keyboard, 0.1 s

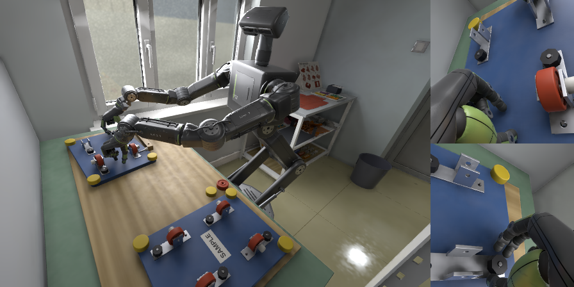R -494 521 906, 0 100 1, -96 0 -29, 30, tips 15 24 124, 24 69 125, 6 69 125, -10 41 61, -22 40 56. L -370 524 676, -1 100 0, 93 1 -37, 15, tips 15 -26 125, 15 -68 126, 6 -43 74, -9 -40 66, -21 -39 59. Base. Camera 565, 4 52 85, 100 -8 0

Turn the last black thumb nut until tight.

R> a1 f1 q9 x6 thumb 0 5 0 index -1 -3 0 middle 0 -5 0 ring 0 -1 1 little -1 -1 1 L> x1
